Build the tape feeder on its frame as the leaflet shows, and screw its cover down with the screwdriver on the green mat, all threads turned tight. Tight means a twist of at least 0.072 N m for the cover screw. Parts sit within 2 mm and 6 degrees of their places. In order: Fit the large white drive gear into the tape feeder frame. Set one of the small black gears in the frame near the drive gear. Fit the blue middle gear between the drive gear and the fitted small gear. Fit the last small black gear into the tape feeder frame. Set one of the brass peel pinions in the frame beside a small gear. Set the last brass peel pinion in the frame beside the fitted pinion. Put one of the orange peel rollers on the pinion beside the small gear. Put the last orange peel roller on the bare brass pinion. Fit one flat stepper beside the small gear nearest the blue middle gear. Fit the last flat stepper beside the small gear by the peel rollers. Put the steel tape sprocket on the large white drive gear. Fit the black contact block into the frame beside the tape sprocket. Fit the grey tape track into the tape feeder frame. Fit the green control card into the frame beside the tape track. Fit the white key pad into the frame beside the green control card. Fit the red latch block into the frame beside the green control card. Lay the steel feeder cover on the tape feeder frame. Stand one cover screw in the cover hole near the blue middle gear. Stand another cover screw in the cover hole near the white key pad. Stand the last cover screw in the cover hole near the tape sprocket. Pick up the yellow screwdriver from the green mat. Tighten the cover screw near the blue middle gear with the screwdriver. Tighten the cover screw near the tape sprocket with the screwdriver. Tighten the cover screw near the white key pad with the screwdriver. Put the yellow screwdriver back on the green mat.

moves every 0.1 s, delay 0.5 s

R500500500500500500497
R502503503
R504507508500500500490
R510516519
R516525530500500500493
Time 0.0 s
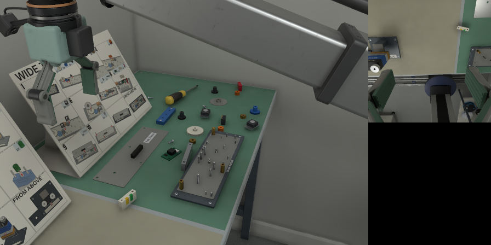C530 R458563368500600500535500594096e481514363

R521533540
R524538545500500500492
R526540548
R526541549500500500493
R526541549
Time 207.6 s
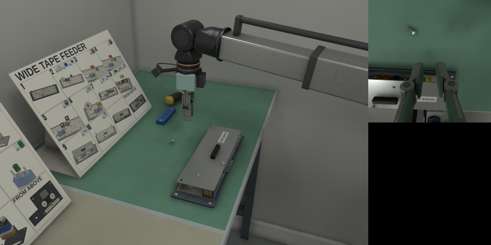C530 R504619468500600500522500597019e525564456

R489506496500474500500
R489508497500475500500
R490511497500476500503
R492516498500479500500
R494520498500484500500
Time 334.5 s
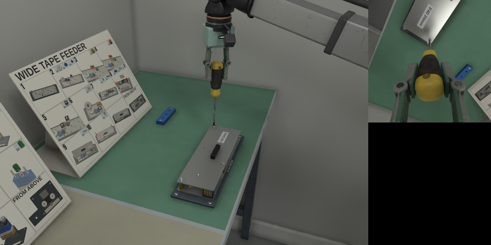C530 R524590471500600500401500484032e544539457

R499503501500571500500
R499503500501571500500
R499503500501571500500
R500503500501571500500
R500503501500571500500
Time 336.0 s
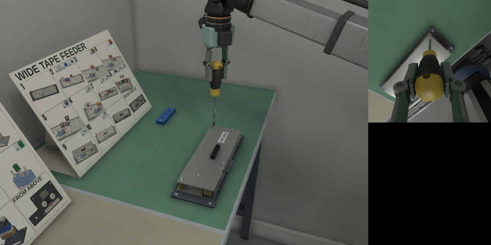C530 R524590471500600500598500521032e544539458

R499502500500568499500
R501498500500549500500
R500494500500524500500
R500494500500488500500
R500495500500459500500
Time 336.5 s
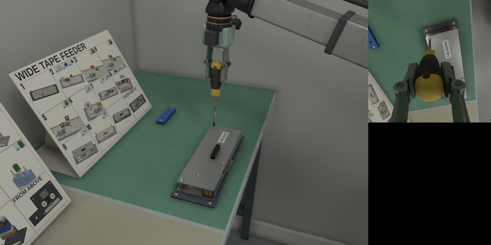C530 R524590471500600500577500436032e544539458

R499498500500440500500
R499499500500432500500
R499499500500429500500
R500500500500429500500
R500500499500429500500
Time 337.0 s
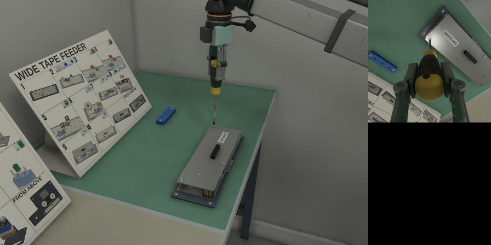C530 R524588471500600500552500415032e544538458

R500500499500429500500
R500500499500428500500
R500500500500428500500
R500500500500428500500
R500500499500429500500
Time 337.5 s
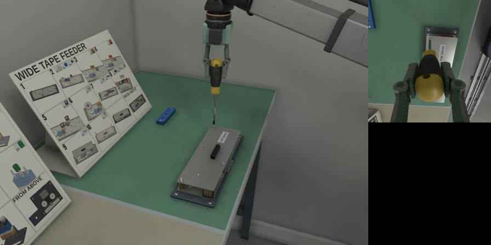C530 R524588471500600500600500495032e543537458

R500500499500429500500
R500499499500428500500
R500499500500428500500
R500499500500428500500
R501500500500429500500
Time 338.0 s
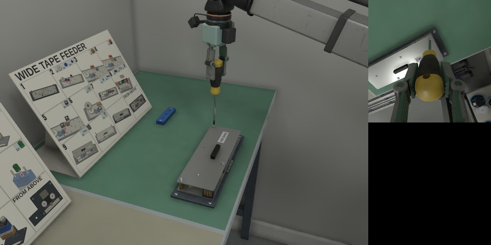C530 R524588471500600500565500576032e544537457

R501500500500429500500
R501500500500428500500
R500500500500428500500
R500500500500428500500
R500500500500428500500
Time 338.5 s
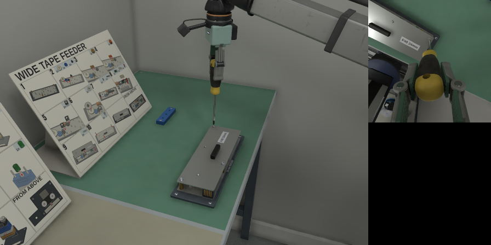C530 R524588471500600500461500592032e544537457

R501500500500428500500
R501500500500432500500
R501500500500451500500
R500499500500473500500
hold
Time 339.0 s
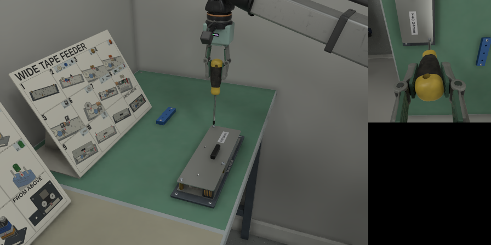C530 R524588471500600500403500525032e544537457

hold
hold
R500500500
R500502500500501500500
R500505500500503500500
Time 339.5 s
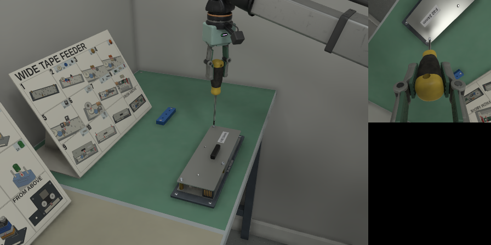C530 R524588471500600500411500455032e544538457

R500506500500516500500
R500505500500537500500
R500503500500555500500
R500503500500565500500
R500503500500569500500
R500503500500570500500
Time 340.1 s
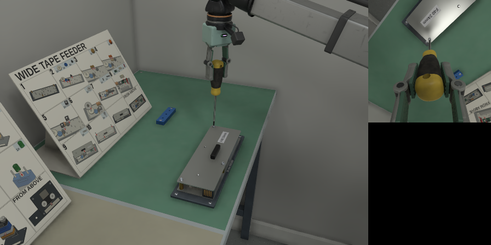C530 R524589471500600500410500456032e544538457

R499503500500571500500
R498503501500571499500
R498503501500571499500
R500503500500571500500
R500503501500571500500
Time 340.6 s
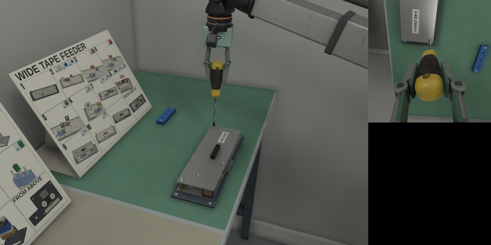C530 R524590471500600500405500532032e544539457

R500503501500571500500
R500503501500571500500
R500503501500571500500
R501503501500571500500
R499503501500571499500
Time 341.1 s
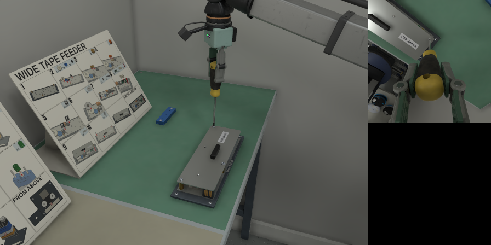C530 R524590471500600500476500597032e543539457

R499503501500571499500
R499503501500571499500
R501503501500571500500
R501503501500571500500
R501503499501571500500
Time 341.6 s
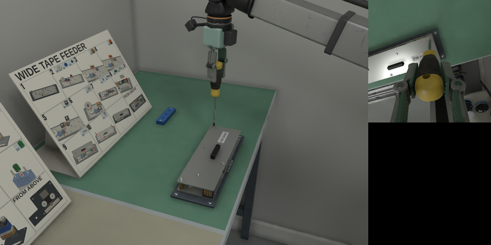C530 R524590471500600500569500573032e544539458

R500503499501571499500
R500502500500571499500
R501502500500571500500
R501500500500559500500
R501496500500538500500
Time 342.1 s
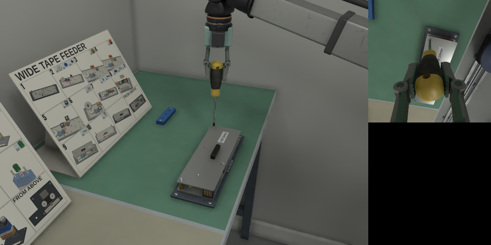C530 R524590471500600499598500481032e544539458

R500494500500506500500
R500494500500473500500
R500496500500448500500
R500499500500435500500
R500500500500430500500
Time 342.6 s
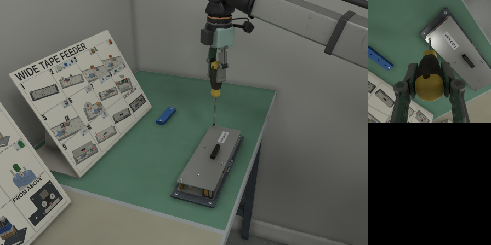C530 R524590471500600500543500410032e544539457

R500500500500429500500
R499500500500429500500
R499500500500429500500
R499500500500428500500
R500500500500428500500
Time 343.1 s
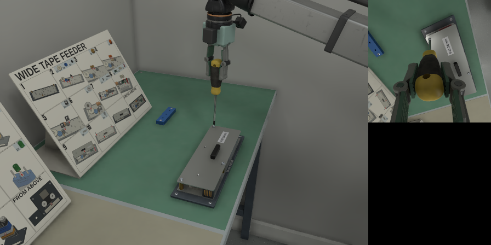C530 R524589471500600500580500440032e544538457

R500499499500428500500
R500499499500429500500
R500499499500429500500
R500500500500428500500
R500500500500428500500
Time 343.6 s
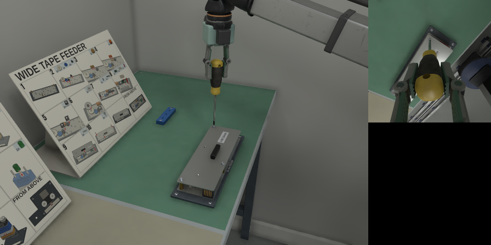C530 R524589471500600500594500535032e544538457

R500500500500428500500
R500500500500429500500
R500500500500429500500
R500500500500428500500
R500500499500428500500
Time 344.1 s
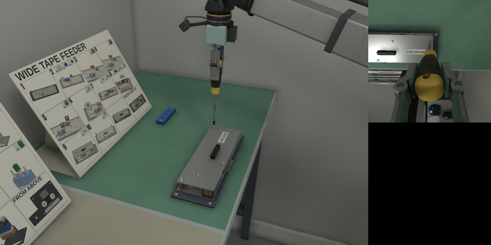C530 R524588471500600500520500598032e544538457

R500500499500428500500
R501499499500429500500
R501499500500429500500
R501499500500428500500
R500500500500440500500
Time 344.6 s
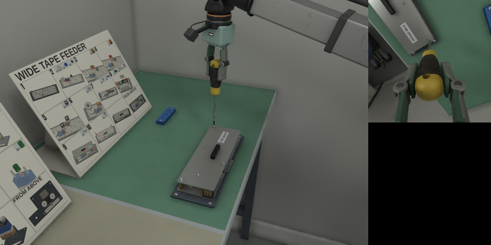C530 R524589471500600500428500569032e544538457

R500500500500462500500
R500500500500482500500
hold
hold
hold
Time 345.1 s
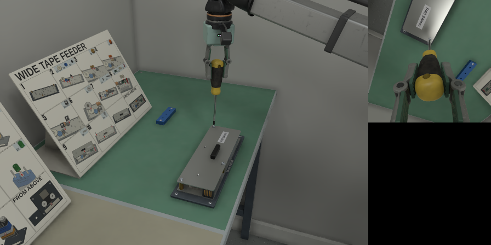C530 R524588471500600500405500468032e544538457

R500503500500502500500
R500505500500508500500
R500506500500527500500
R499505500500546500500
R499503500500561500500
R499503500500568500500
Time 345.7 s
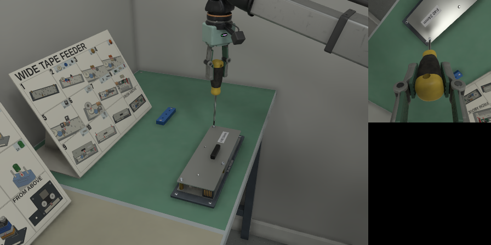C530 R524589471500600500412500453032e544538457

R499503500500570500500
R499503500500571500500
R499503501500571500500
R499503501500571500500
R499503501500571500500
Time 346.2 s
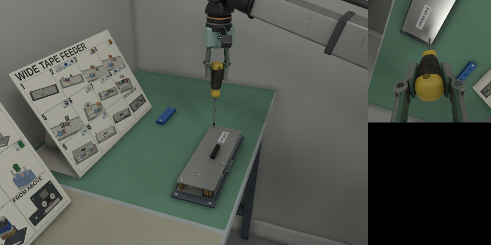C530 R524590471500600500400500493032e544539457

R500503501500571500500
R500503501500571500500
R500503501500571500500
R500503501500571500500
R500503501500571500500
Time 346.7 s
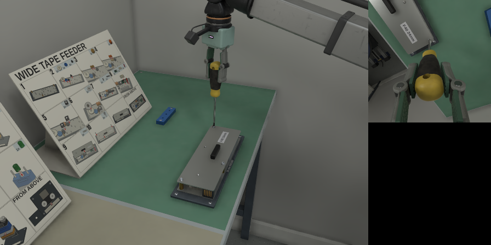C530 R524590471500600500440500580032e543539457

R501503501500571500500
R501503501500571500500
R500503501500572499500
R500500500500484500500
hold
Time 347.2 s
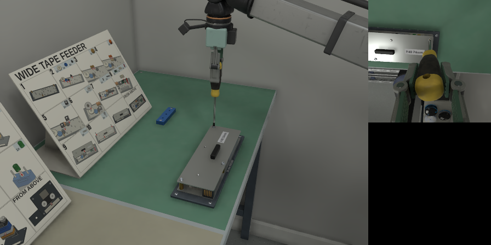C530 R524590471500600500544500590032e544539458

R500500500
hold
hold
hold
R500502500500504500500
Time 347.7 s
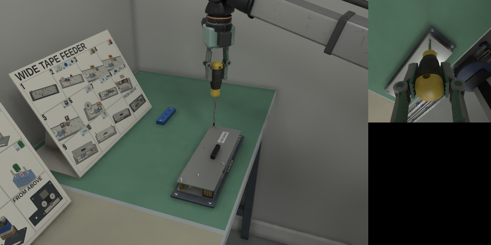C530 R524590471500600499595500532032e544539458

R500503499501509500500
R498503499501514499500
R498504499501517499500
R500504500500518500500
R500504500500516500500
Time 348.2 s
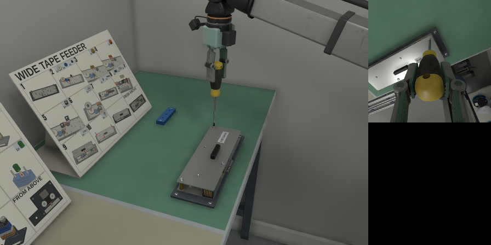C530 R524590471500600499573501568032e544539458

R500504500500512500500
R500504500500507500500
hold
hold
hold
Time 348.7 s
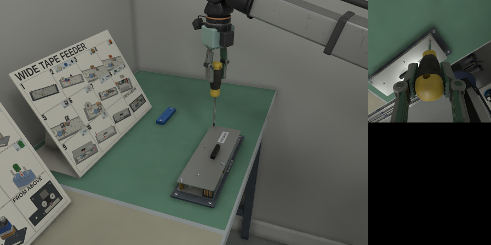C530 R524590471500600500585500553032e544539457

R500503500500497500500
R500502500500494500500
R500498500500494500500
R499493502
R499485509501502500500
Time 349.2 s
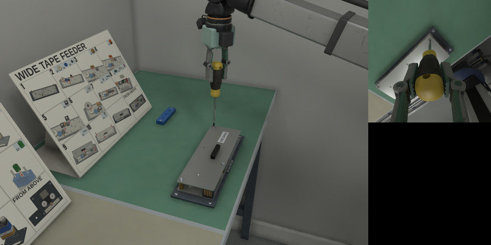C530 R524590471500600500588500547032e544539457

R499478519502507501500
R500482534504513502500
R500490545506518503500
R498497552508521503500
R497500555509523503500
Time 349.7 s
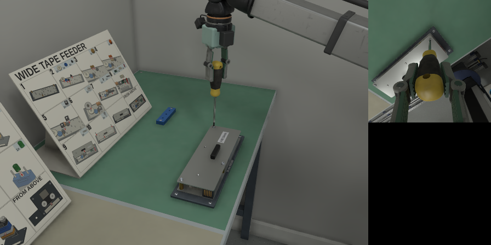C530 R524589471500600500586500551032e544539457

R495501556509523502500
R494502556509523502500
R491502556509523501500
R490502556509524501500
R488502555510524500500
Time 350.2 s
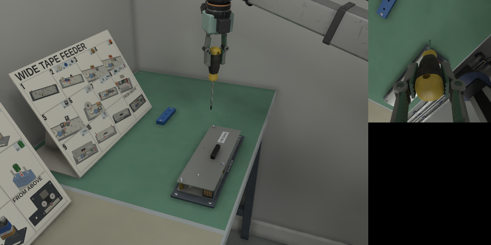C530 R523584489497600509596500529032e544534469

R487503556510523499500
R486503558509523499500
R483504559509523498500
R482506558509523498500
R481507558508522497500
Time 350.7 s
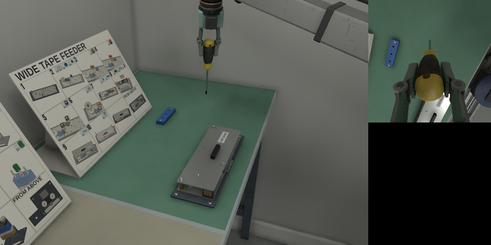C530 R520585509500598520600500499032e539535481

R483510553507519497500
R485514548506517497500
R488518538505514498500
R490520529505511498500
R493521522503508499500
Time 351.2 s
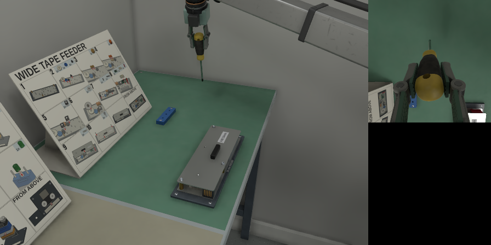C530 R513587533511594531594500466032e527537498

R495522515502505499500
R497519509
R499517504
R499515502
R500514501
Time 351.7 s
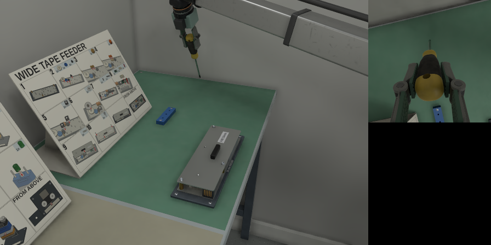C530 R507594551522591534584500446032e513546515

R500511500
R499507500500501500506
R499504500
hold
hold
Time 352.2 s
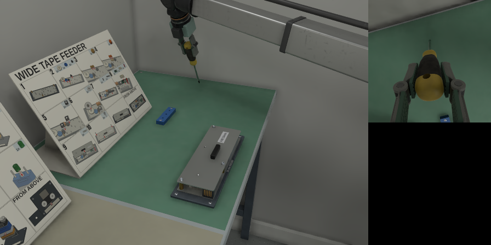C530 R507601554524591535583500444032e512553517

hold
hold
hold
R498503497499500501500
R496506492498500502500
R490511486495500503500
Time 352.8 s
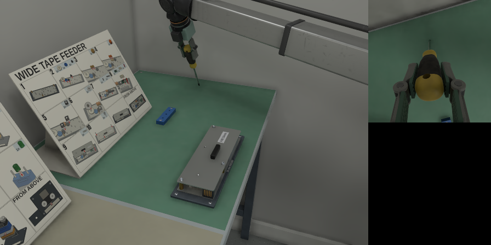C530 R506603554524591535582500443033e511554517

R486516480493500504500
R484522476491500505500
R484525476490500506500
R485527477490500507500
R485528478490500507500
R486530480490500507500
R488532482490500507500
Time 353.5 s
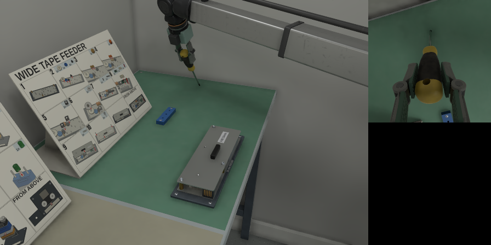C530 R503606549521593531583500444033e510556515

R490533484490500507500
R491535487490500507500
R492534489491500506500
R495532492492500506500
R496528494493500505500
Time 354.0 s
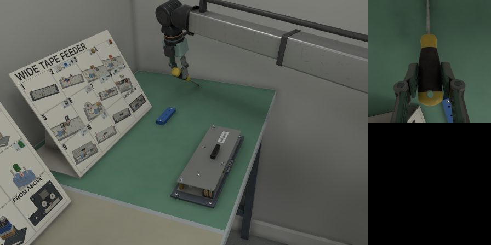C530 R497619539511598517583500444032e509565513

R497524496494500504500
R498517498495500503500
R498512498
hold
R500506499499500501500
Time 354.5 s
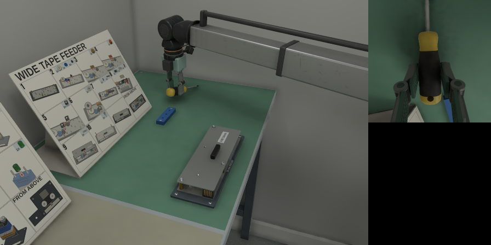C530 R494632535504600505583500444032e510574515

hold
hold
hold
R500501500500500500500
hold
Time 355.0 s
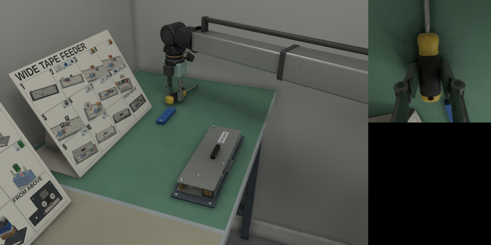C530 R493636534500600501583500444032e511580517

hold
hold
R500500500
hold
hold
hold
